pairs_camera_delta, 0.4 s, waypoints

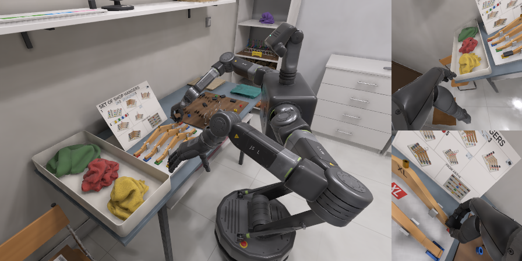R -121 -75 1408, 0 82 57, -92 -23 33, 22, tips 15 26 124, 24 64 125, 6 61 125, -10 42 56, -22 42 51. L -17 124 722, 0 82 57, 99 9 -14, 96, tips 15 12 123, 21 -106 124, 4 -106 125, -13 -107 122, -28 -104 102. Base. Camera 806, 0 -82 -57

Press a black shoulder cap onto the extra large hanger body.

R: position x=-1 y=+2 z=+2 rotation rx=+0.4 ry=+0.9 rz=+0.4 grip=-14 thumb thumb_x=+2 thumb_y=+18 thumb_z=-5 index index_x=-1 index_y=-8 index_z=-2 middle middle_x=+0 middle_y=-9 middle_z=-4 ring ring_x=+0 ring_y=-1 ring_z=+1 little little_x=+0 little_y=+0 little_z=+0 | L: position x=+0 y=+0 z=+0 rotation rx=-0.1 ry=-0.1 rz=+0.1 | base forward=+0 left=+1 turn_left=+0.0
